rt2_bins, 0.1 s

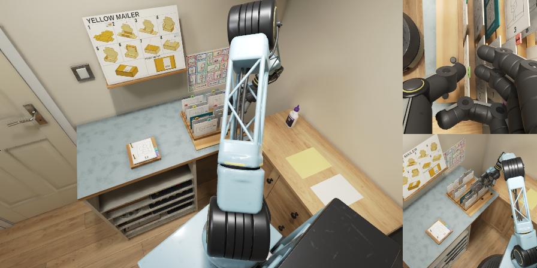R 524 -500 172, 28 47 -84, 92 -38 10, 12, tips 0 -18 176, 30 19 178, 0 17 178, -30 -25 119. Camera 0 154 906, 51 -41 -76, -63 -78 0

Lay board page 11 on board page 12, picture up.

0 127 127 124 128 128 128 236 128 128 128 128 128 128 128 128 128 128 128 128
